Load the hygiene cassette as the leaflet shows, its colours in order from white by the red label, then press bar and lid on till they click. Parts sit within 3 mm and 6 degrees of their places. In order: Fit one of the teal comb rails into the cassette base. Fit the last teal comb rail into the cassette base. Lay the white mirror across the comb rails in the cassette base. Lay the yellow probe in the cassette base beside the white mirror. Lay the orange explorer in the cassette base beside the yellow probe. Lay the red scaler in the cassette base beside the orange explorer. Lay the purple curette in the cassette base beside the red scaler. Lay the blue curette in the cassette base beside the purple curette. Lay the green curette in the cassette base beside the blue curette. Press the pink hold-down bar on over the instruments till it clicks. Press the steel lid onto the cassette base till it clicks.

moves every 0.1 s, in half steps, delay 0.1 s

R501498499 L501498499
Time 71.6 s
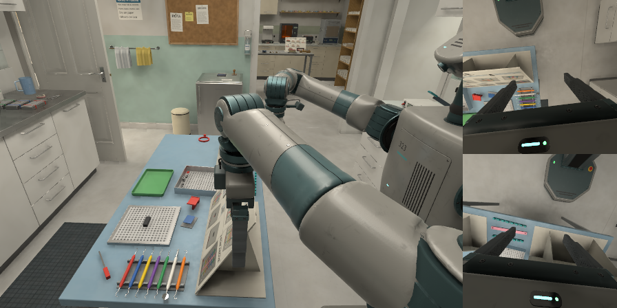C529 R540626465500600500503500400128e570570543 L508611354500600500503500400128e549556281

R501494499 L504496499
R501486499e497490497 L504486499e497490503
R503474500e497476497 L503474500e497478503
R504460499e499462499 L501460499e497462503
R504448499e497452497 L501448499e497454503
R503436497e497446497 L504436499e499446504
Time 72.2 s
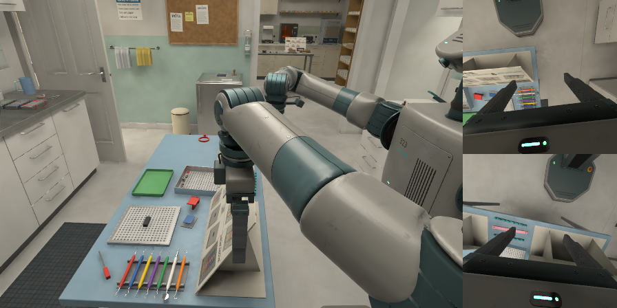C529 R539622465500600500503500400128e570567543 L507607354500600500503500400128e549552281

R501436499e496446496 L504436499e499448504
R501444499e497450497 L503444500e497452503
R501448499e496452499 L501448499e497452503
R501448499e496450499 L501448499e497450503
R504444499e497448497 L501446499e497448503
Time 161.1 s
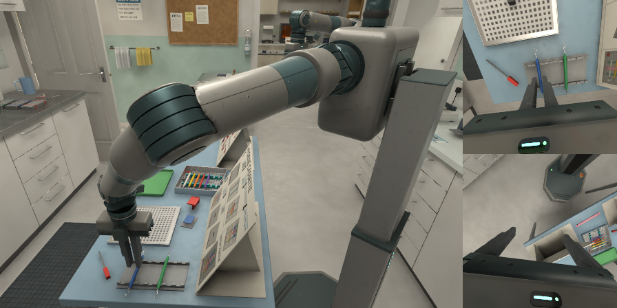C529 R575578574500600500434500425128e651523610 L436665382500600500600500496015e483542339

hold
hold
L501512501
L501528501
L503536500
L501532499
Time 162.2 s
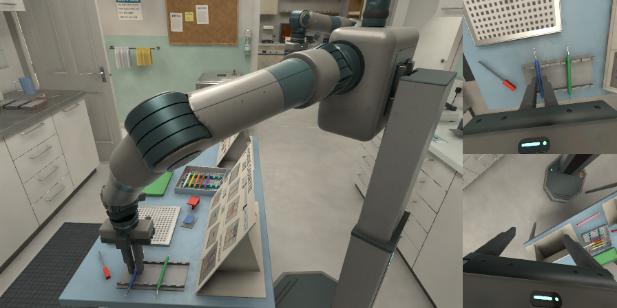C529 R575578574500600500434500425128e651523610 L436673382501600500600499496015e481546341

L503496500499498501485
hold
hold
hold
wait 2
L503476500
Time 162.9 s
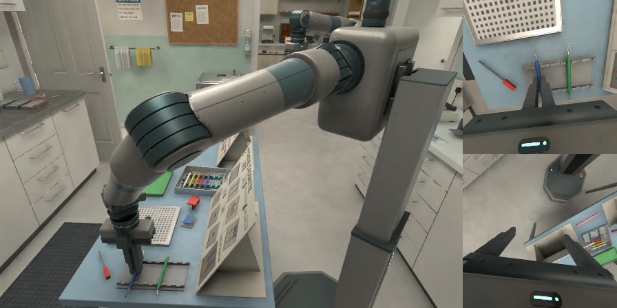C529 R575578574500600500434500425128e651522610 L436673382500600500600500497008e481545341

L504452504
L510426521
L521416544
L533422575501502499500
L543436599
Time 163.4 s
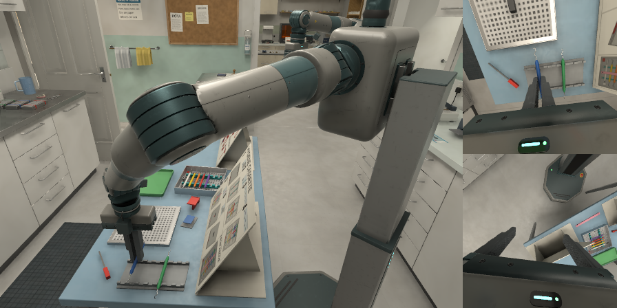C529 R575578573500600500434500425128e651522610 L439660388500600500600500497008e484540338

L549454616501504499500
L550466623
L553474626e459530544
L553478626500502500500
L553480626
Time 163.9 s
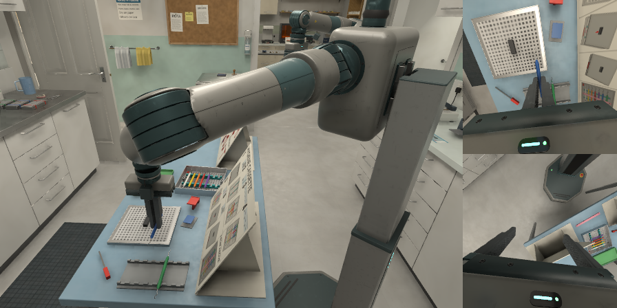C529 R575578574500600500434500425128e651522610 L448652414500600500600500495008e478545344

L554482627500504500500
L556484626
L556484626500504500500
L556488626e448544598
L554492627500504500500e448542609
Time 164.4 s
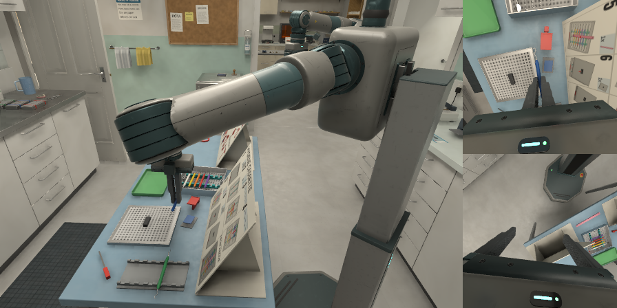C529 R575578574500600500434500425128e651522610 L459649440500600500600500493008e468554361

L553498626
L553502626
L553506626501502499500
L551506627501504499500
L550508626
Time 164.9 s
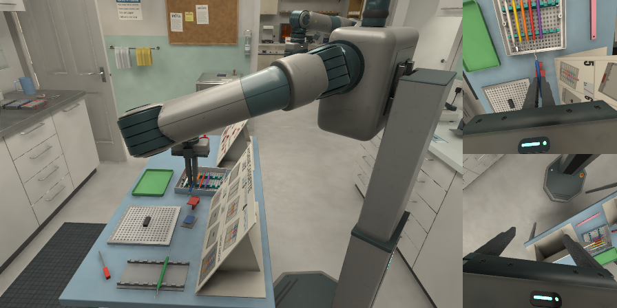C529 R575578574500600500434500425128e651522610 L470650467500600500600499491008e459563385

L551510624501504501500e484538636
L550514620
L546520613501502501500
L543532602
L539542589
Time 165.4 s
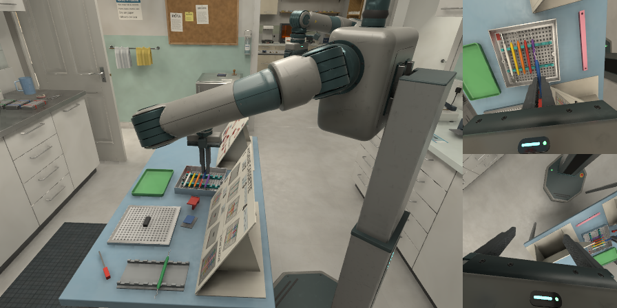C529 R576578574500600500434500425128e651522610 L479654493500600500599500489008e457571412

L530554566
L520558545
L510550524
L506536508
L500520500
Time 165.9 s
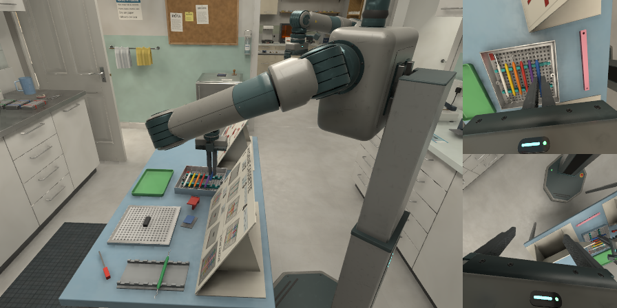C529 R576578574500600500434500425128e651522610 L483665502500600500599500489008e460579422

hold
L500504497
hold
hold
hold
hold
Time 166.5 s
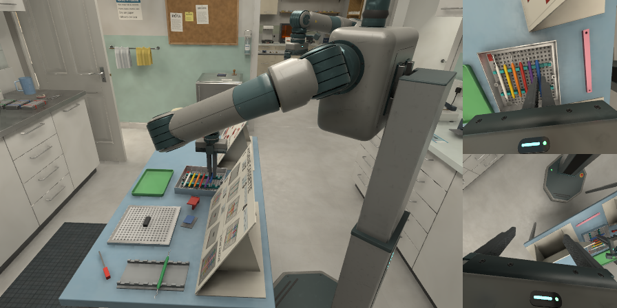C529 R576578574500600500434500425128e651522610 L483666502500600500599500489008e460580422

hold
hold
L501498496
hold
hold
L500500497
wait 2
L500512497
L500526497
L501532499
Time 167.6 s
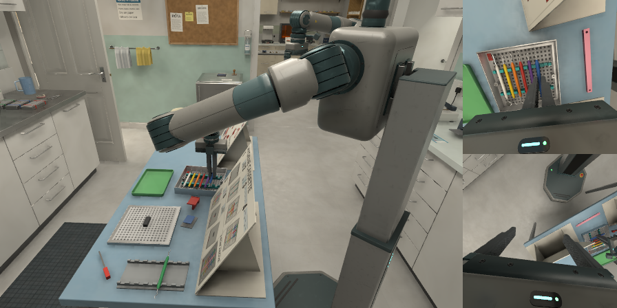C529 R576578574500600500434500425128e651522610 L483668502500600500599500489008e461581422

L501528499
L501520499
L501512499500500500510
L501506499500500500505
hold
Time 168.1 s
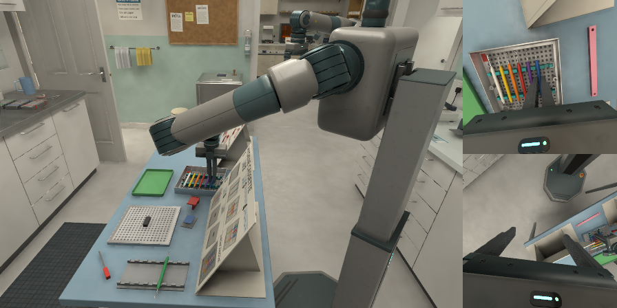C529 R576578574500600500434500425128e651522610 L483673502500600500599500489018e462583423

L500500497
hold
hold
L500474497
L500450494
L494426475e480456477
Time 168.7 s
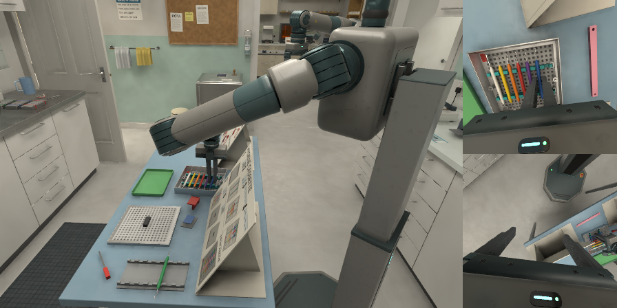C529 R576578574500600500434500425128e651522610 L483671502500600500599500489013e461581422

L490418448500500500505
L483428412500498500500
L477448384
L471470367
L470482360500498500500
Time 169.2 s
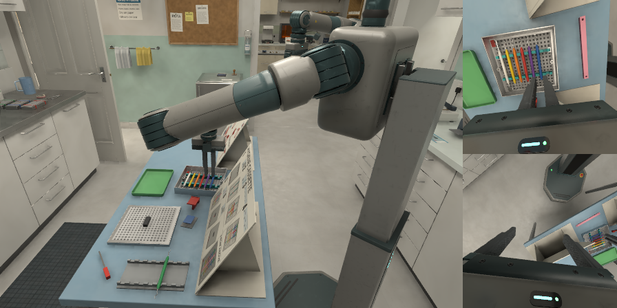C529 R576578574500600500434500425128e651522610 L479657487500600500599500489018e458572404

L470492360
L470496360499496499500
L471498362
L470498360
L471498359500498500500e539442378
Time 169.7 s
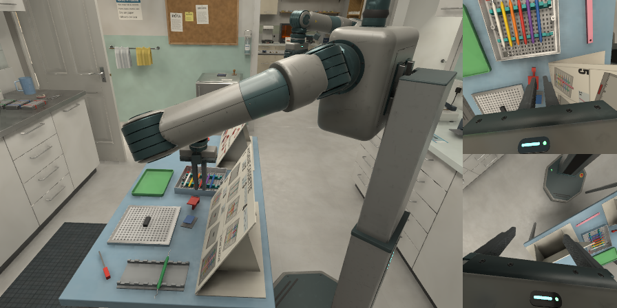C529 R575578574500600500434500425128e651522610 L474656461500600500600500491018e461565380

L471498359499498501500
L470498360499496501500
L471498362500496500497
L471498362
L471498359500498500500
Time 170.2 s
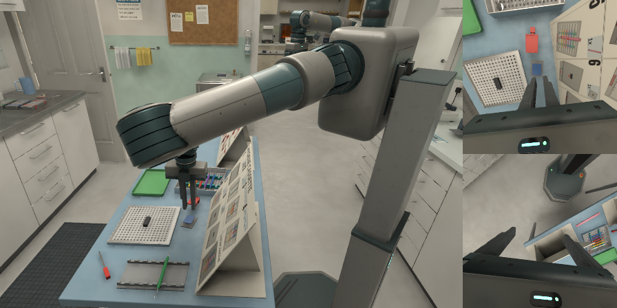C529 R575578574500600500434500425128e651522610 L467656429500600500600500493015e474550350

L470498360
L470498360499496501500
L471500364
L474502367
L475508374500498500500
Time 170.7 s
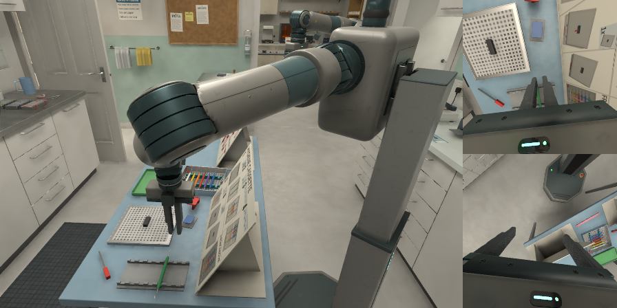C529 R575578574500600500434500425128e651522610 L460657400500600500600500495015e487537335

L475514383
L478526403500498500500
L486536424
L491536455
L497528477
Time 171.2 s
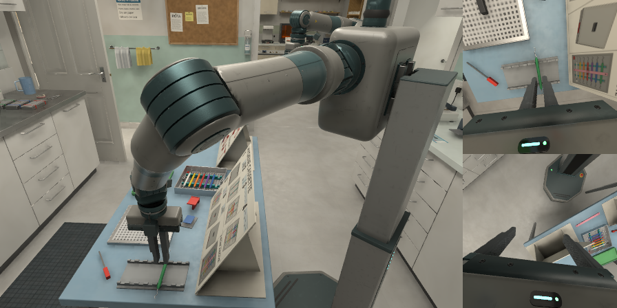C529 R575578574500600500434500425128e651522610 L456662378500600501600500496015e491533331

L501518493
L501510499
L503504500
hold
hold
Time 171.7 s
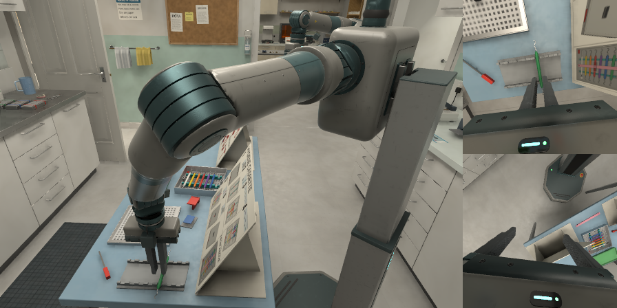C529 R575578574500600500434500425128e651522610 L455665377500600500600500496015e490534332

hold
hold
hold
L503496503
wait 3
L503514500
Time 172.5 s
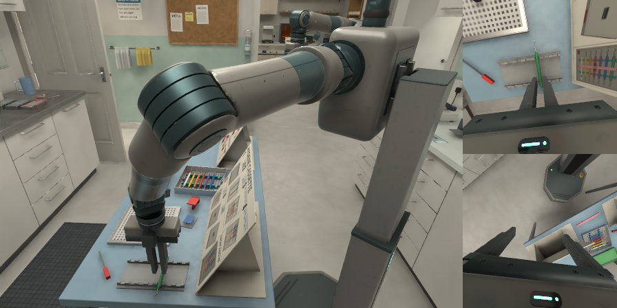C529 R575578574500600500434500425128e651522610 L455665377500600500600500496015e490534332

L504530501
L504538501
L503534500
L503524500
L503514500
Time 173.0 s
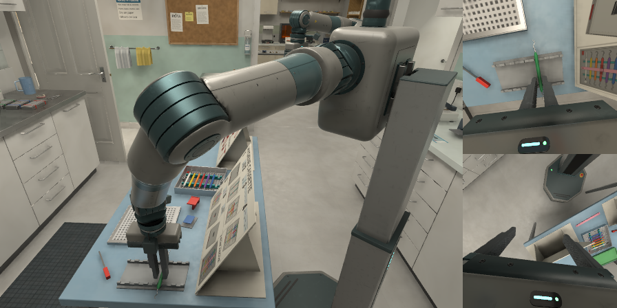C529 R575578574500600500434500425128e651522610 L455672377500600500600500496015e488538334

hold
hold
hold
L503498500500500500485
hold
hold
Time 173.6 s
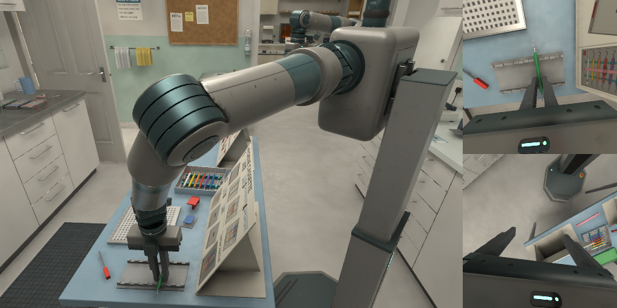C529 R575578574500600500434500425128e651522610 L456673377500600500600500496008e487539335

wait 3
L501474499
L503450503
L507424524e524474479
L514414551e520482483
L522420586
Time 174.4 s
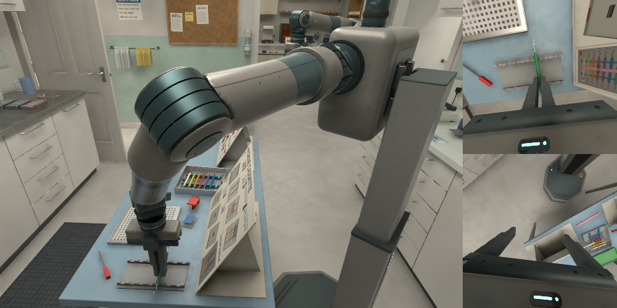C529 R575578574500600500434500425128e651523610 L456667378500600500600500496008e490535333

L526436610500502500500
L530456629
L530468634500504500500
L530476637
L532480638500504500500
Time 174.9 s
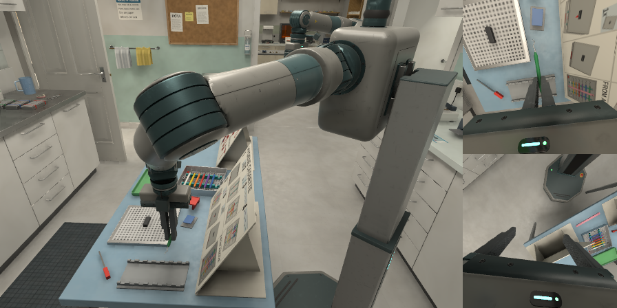C529 R575578574500600500434500425128e651523610 L461653403500600500600500495008e484540338

L532484638
R504498499 L533486640
L530486640500502500500e431558601
L530488640500504500500e433554611
L527490640e435550619
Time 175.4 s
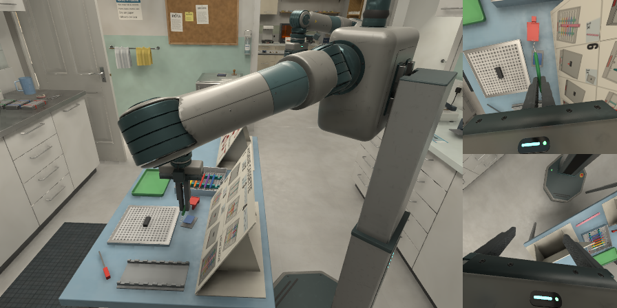C529 R575578574500600500434500425128e651522610 L467651433500600500600500493008e470553356

L527492640500504500500
L527494640
L527496640501504501500
L533502637
L540508636503504500500
